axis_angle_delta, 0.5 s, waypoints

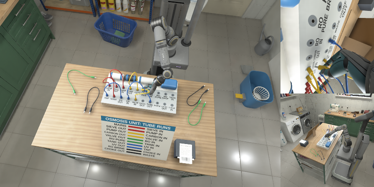R 488 -144 100, -14 -85 -50, 92 8 -39, 2, tips 12 28 105, 13 48 106, 5 38 53. Base. Camera 1069 -107 1191, -45 -5 -89, -14 99 2

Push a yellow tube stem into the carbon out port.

position: -1.6 2.0 1.4; rotation: 0.13 -0.50 -0.86 32.5; gripper: 0.0; thumb: 0.3 2.5 -1.0; index: 0.5 -2.5 -1.3; middle: 0.0 0.0 0.0
base: 0.0 0.0 0.0
